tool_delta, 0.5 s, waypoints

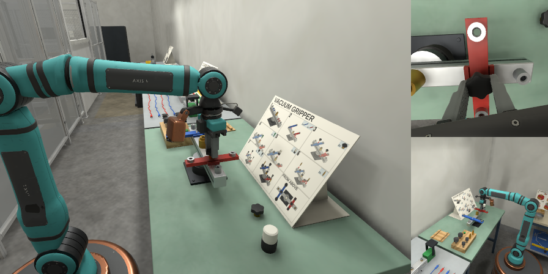R 13 365 696, 0 100 0, 42 0 -91, 33. Camera 513, -1 41 91, 100 2 0

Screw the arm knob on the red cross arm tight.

R500500501500501464517
